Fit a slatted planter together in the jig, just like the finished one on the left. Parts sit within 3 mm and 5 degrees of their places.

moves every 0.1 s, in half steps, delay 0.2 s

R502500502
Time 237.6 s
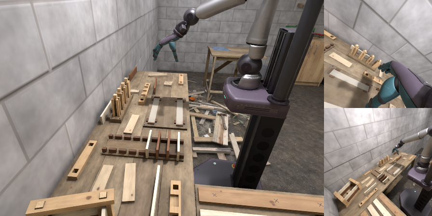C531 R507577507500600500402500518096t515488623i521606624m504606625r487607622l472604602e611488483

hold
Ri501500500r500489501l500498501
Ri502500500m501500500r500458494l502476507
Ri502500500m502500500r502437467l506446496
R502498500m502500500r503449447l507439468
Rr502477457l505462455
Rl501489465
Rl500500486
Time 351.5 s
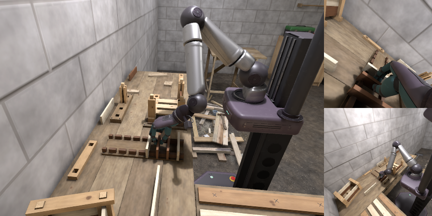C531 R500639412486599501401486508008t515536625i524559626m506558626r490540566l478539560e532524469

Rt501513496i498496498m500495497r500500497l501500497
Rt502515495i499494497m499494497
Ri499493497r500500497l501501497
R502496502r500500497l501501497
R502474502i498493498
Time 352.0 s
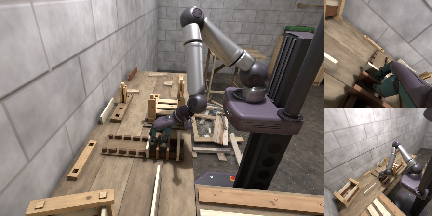C531 R500639412486599501401486508005t515537624i524557626m506557625r490540563l479539557e532524468

R503448506498504500500r500500497l500500498e538458513
R503422526498520498500e563434518
R507410550497540496500t501513496r500501497l500500498e579424520
R508410574497558496500
R512416585497570494500
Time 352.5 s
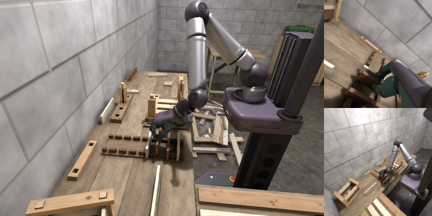C531 R500631414486599501402486513005t515537624i524557626m506557625r490540559l479540554e536519470

R512422591497574494500r500501498l500501498
R513426593497576494500
R513426595499578496500
R513426595499578496500r499501499l500501499e567462505
R513426595502578498500e561468504
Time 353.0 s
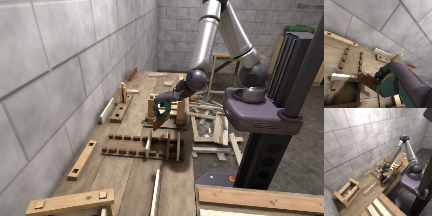C531 R502616431491599505418490556005t515537624i524557626m506557625r490542556l478541551e553505472

R513426595502578498500e555472505
R513426595502578498500
R515426593504578497500
R514430591504576499500
R512436589506574499500
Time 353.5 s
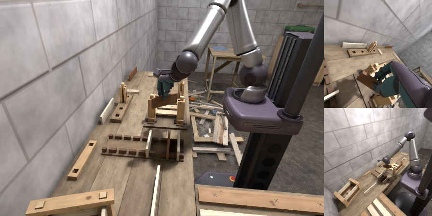C531 R504601449496600509457490590005t515537624i524557626m506557625r490542556l478542551e566498473

R511460581506566501500
R509486569504556499500
R508516547504538499500
R506532527502522500500
R504530514
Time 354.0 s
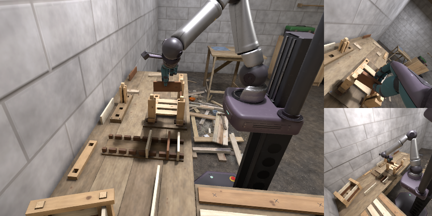C531 R506593464501599512498488599005t515537624i524557626m506557625r490542556l478542551e570497473

hold
hold
hold
hold
R500500500497500496500
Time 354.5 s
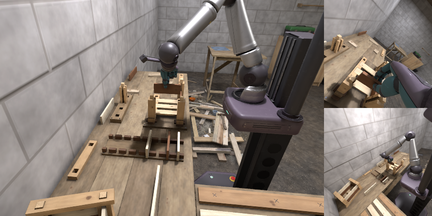C531 R507597467502599513508487599005t515537624i524557626m506557625r490542556l478542551e565499475

R500502500495500493500
R498504502492500489500
R498506502492500489500
R500508502
R500512500
R498512500500500498500
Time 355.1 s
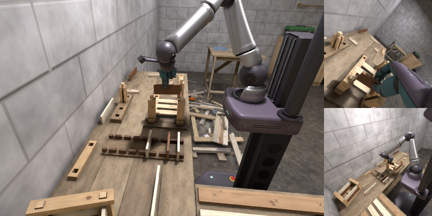C531 R506598467507599509507490599005t515537624i524557626m506557625r490542556l478542551e564500476

R494514501
R494516503
R498520502500500502500
R506524501501500510500
R514524498500500516500
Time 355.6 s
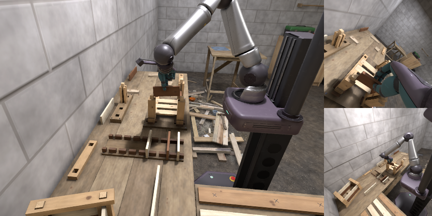C531 R505601467509599509507490599005t515537624i524557626m506557625r490542556l478542551e561502477

R516518498500500516500
hold
hold
hold
R502498502
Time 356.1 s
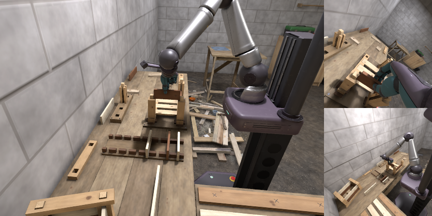C531 R507605467501600509508491599005t515537624i524557626m506557625r490542556l478542551e562501477

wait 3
R500500502500502502500
R500502502
R500506502
R502508502
R502510502
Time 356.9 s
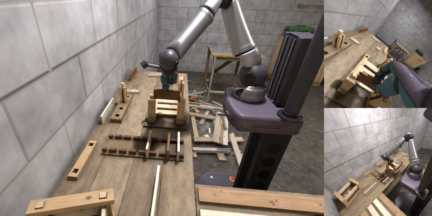C531 R507605467500600509509491599005t515537624i524557626m506557625r490542556l478542551e562501477

R502508500
hold
hold
hold
hold
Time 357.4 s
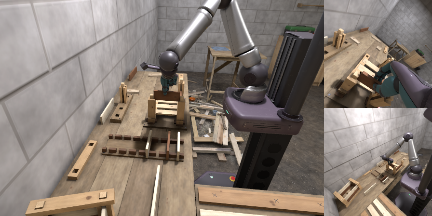C531 R507607467500600509509491599005t515537624i524557626m506557625r490542556l478542551e561502477

R504518501
R504536501500498500500
R504558501e456534516
R502568500
R502576500500500500500
R502578500
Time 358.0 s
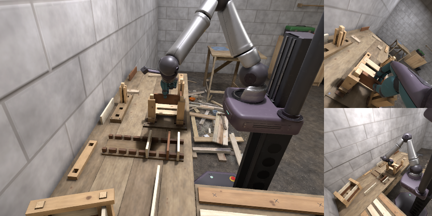C531 R507612467500600510508490599005t515537624i524557626m506557625r490542556l478542551e557504478

R502576500
R502570500
R502558500
R502544502
R502526502
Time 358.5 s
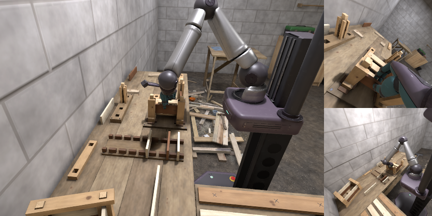C531 R507626467500600510508490599005t515537624i524557626m506557625r490542556l478542551e546513480

R502512502
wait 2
Rt501510497i499494498m500496498r500501500
R502500500t500503499i500498499m500499499r500501500
R502498500t500499500i500501500m500501500r500499500
Rt500497500i500503500m500503500r500499500
Rt500495500i500505500m500505500
